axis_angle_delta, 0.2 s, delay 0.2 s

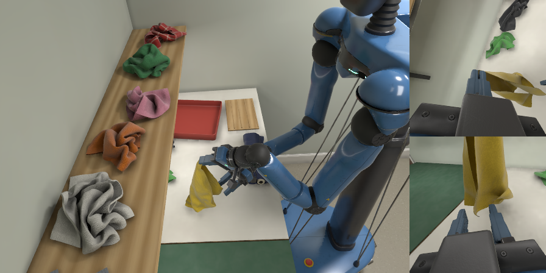R 507 97 873, 78 57 -28, 59 -81 0, 40. L 571 123 1071, 80 -37 -47, -56 -20 -80, 2. Base. Camera 497 844 1855, 6 -73 -68, -100 -1 -8

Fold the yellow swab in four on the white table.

right position: 0.8 0.6 -0.3
left position: 0.0 0.0 0.0; gripper: 0.0
base: 0.0 0.0 0.0
